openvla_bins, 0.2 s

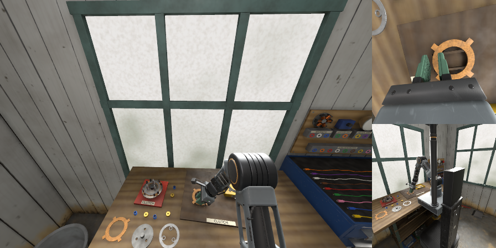R 78 435 713, -50 74 45, 11 -46 88, 20. Base. Camera 771, 0 -89 -46

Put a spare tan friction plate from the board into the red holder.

127 135 131 128 130 129 64 128 128 128
